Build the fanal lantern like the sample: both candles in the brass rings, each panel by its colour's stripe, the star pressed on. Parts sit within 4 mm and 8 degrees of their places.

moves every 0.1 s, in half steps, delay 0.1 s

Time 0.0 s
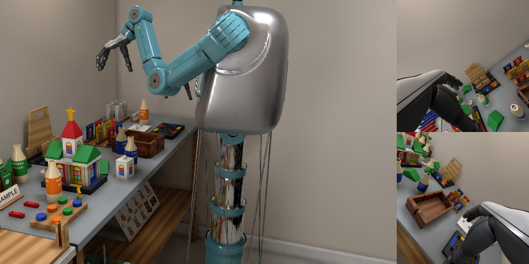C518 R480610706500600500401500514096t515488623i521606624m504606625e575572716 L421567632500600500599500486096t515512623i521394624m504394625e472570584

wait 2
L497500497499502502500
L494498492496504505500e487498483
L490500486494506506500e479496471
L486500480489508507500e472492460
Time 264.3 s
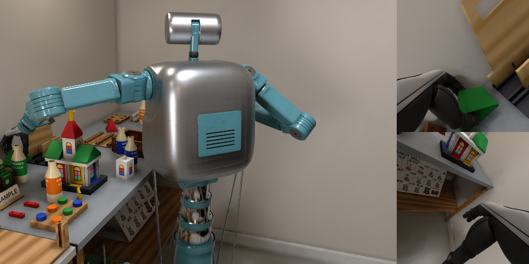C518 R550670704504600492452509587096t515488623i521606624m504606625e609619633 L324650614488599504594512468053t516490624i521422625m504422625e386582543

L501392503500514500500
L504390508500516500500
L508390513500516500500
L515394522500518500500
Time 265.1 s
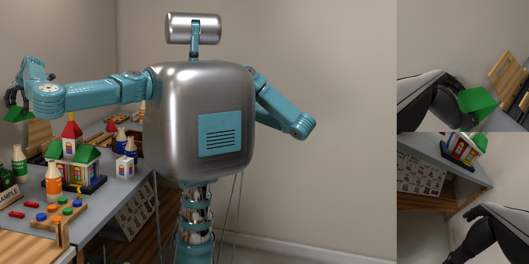C518 R550670704504600492452509587096t515488623i521606624m504606625e609619633 L331604623490599507583512446053t516490624i521422625m504422625e385578544

L553468589500522500500
L555486594500522500500t500483498m501506499
L557496595501522498500
L557500595501524498500
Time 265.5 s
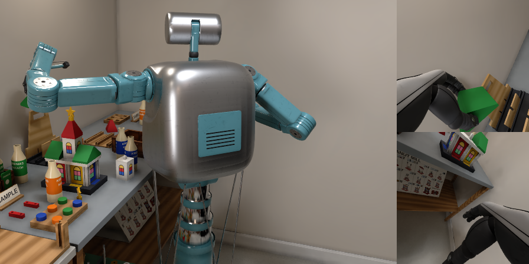C518 R550670704504600492452509587096t515488623i521606624m504606625e609619633 L340598640491599508574512434053t515490624i521422625m504422625e379576552

L559500596500524500500
L560500594500524500500
L561500592501526498500
L563500591501526498500
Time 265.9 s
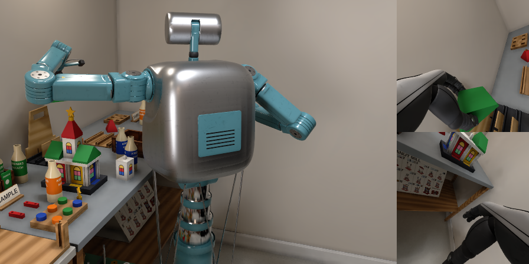C518 R550670704504600492452509587096t515488623i521606624m504606625e609619634 L355598662493599509560511421053t515490624i521422625m505422625e371573570

L566500589502526501500e482484574
L568500588502524501500e486480574
L570500584500524500500
L575500582500526500500
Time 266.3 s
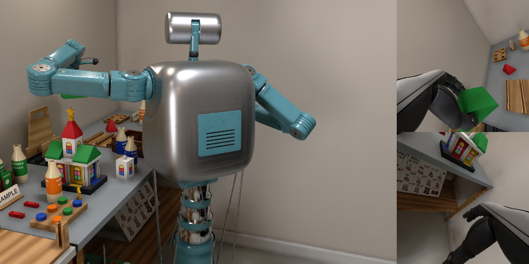C518 R550670704504600492452509587096t515488623i521606624m504606625e609619633 L367598679495599511546512412053t515490624i522422625m505422625e369570582

L578500579501526498500
L581500576501526498500
L583500572502524501500
L586500569502524501500e515488578
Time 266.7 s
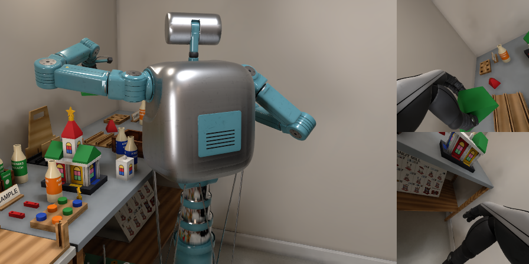C518 R550670704504600492452509587096t515488623i521606624m504606625e609619634 L384598696498599511529511405053t515490624i522422625m505422625e369568600

L589500566500524500500
L591498560500524500500
L594500557501524498500
L597498554501524498500
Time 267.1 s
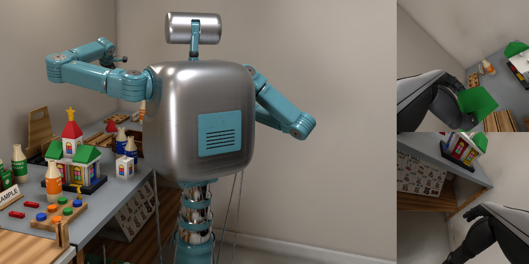C518 R550670704504600492452509587096t515488623i521606624m504606625e609619633 L406598712500599511509511401053t515490624i522422625m505422625e374566621

L599500550500522500500e538490573
L599504548502520501500e540490567
L600506547502520501500t502483498
L599512544500520500500
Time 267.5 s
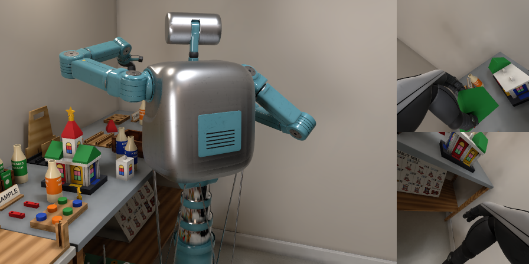C518 R550670704504600492452509587096t515488623i521606624m504606625e609619634 L425599721501599511495511401053t515490624i522422625m505422625e381565633

L599520544501520498500
L596532545501518498500
L591544543500516500500e558520557
L578560537502516501500e551524546
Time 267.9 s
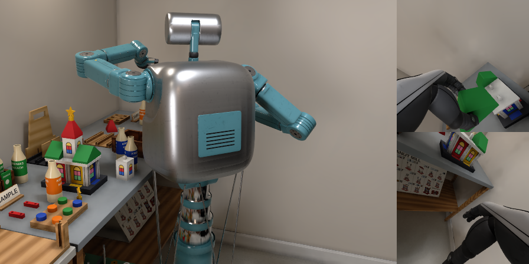C518 R550670704504600492452509587096t515488623i521606624m504606625e609619634 L446603731503599510481511402053t516490624i522422625m505422625e392567647

L564574529502514501500
L542574519501510498500
L524564511501506498500
L509546503
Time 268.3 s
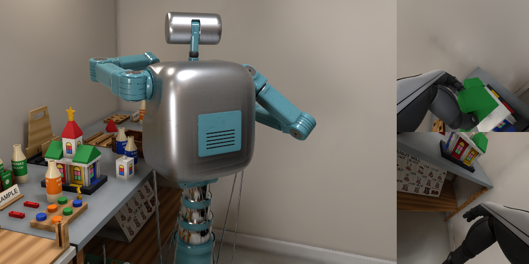C518 R550670704504600492452509587096t515488623i521606624m504606625e609619633 L460617737504599510471510405053t516490624i522422625m505422625e402574655

L504530501
L502520501
L500514500
hold
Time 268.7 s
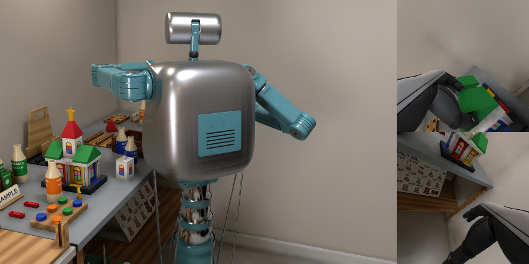C518 R550670704504600492452509587096t515488623i521606624m504606625e609619633 L461625738505599510470511405053t516490624i522422625m505422625e403579656

L500502500
hold
L500500500
hold
L498502499499500502500
L498502499501500503500
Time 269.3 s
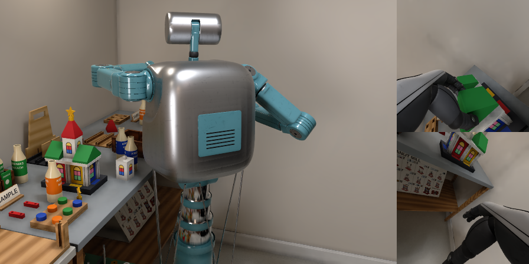C518 R550670704504600492452509587096t515488623i521606624m504606625e609619633 L461626738504599510470511405053t516490624i522422625m505422625e403579656

L500504500
L500504500
L500506500
L500506500
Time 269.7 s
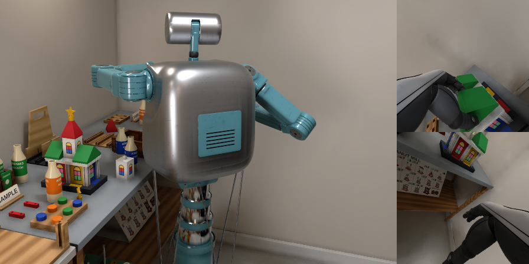C518 R550670704504600492452509587096t515488623i521606624m504606625e609619633 L461627738503599511470511405053t516490624i522422625m505422625e403580656

L500508500
L500508500
L500510500
L500510500
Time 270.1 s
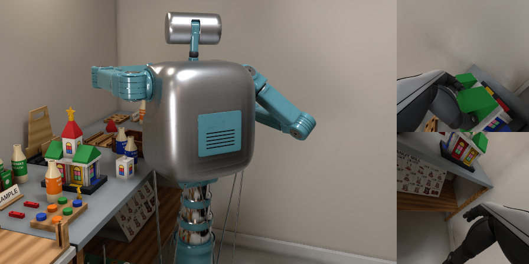C518 R550670704504600492452509587096t515488623i521606624m504606625e609619633 L461629738503599511470511405053t516490624i522422625m505422625e403581656

L500510500
L500510500
L500512500
L500512500
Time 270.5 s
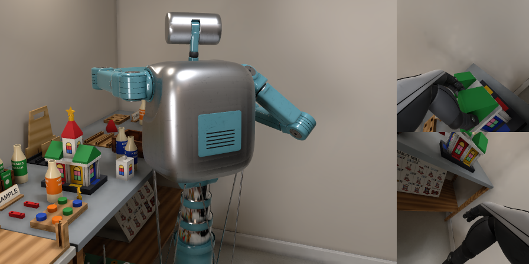C518 R550670704504600492452509587096t515488623i521606624m504606625e609619633 L461631738503599511470511405053t516490624i522422625m505422625e403582656

L500510500
L500508500e501496503
L500506500
hold
